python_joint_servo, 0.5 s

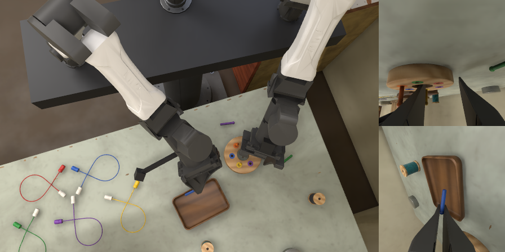R joints 36 25 123 -16 97 -59, 476 -63 850, 67 35 -66, -72 9 -68, 6. L joints 26 19 132 -16 86 -5, 430 105 819, 60 -38 -70, 54 84 0, 56. Camera 490 -92 1686, -21 5 -98, 23 97 1
right.servo_j([0.637, 0.429, 2.149, -0.283, 1.685, -1.038])
right.gripper.move(0.006)
left.servo_j([0.462, 0.336, 2.307, -0.287, 1.493, -0.080])
left.gripper.move(0.056)

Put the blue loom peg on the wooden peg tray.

right.servo_j([0.636, 0.548, 2.066, -0.340, 1.697, -1.056])
right.gripper.move(0.002)
left.servo_j([0.457, 0.167, 2.336, -0.140, 1.487, -0.087])
